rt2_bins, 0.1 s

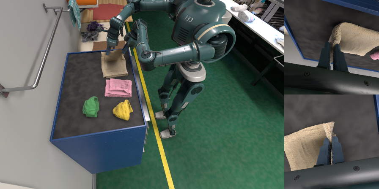R 549 -117 1039, 38 0 -93, 0 -100 0, 5. L 440 -118 1041, 56 1 -83, -2 100 0, 8. Base. Camera 494 732 1639, -15 -60 -79, -98 18 4

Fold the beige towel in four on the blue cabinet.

0 128 132 131 125 130 126 255 128 132 130 124 128 126 243 128 128 128
